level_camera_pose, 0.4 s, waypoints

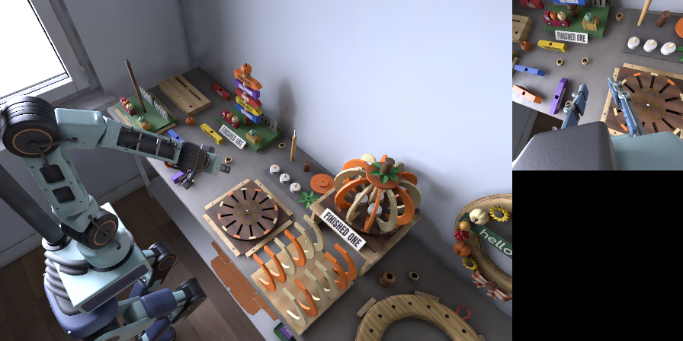R -139 905 738, 20 83 53, 94 0 -35, 48. Base. Camera 1053, -1 78 62, 100 1 0
R465726434520583553594500465048 B500500500

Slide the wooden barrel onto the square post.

B500435500
